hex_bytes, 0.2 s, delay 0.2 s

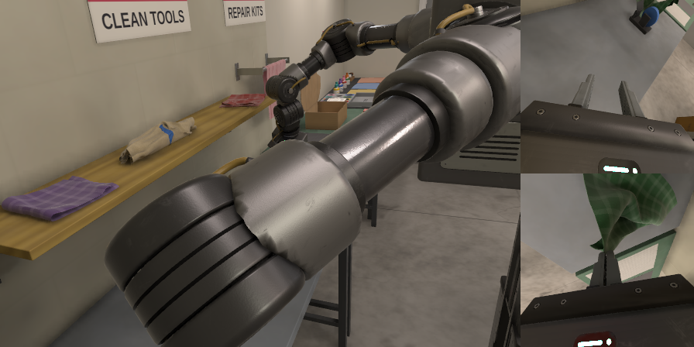R 71 477 1271, 3 90 44, -87 -20 46, 2. L -121 480 605, -9 57 82, 97 -14 20, 42. Base. Camera 637, -3 38 92, 100 8 0

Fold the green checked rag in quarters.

77C7BE6A182D80B87EFFF82583C83E7F98568679E4800800800
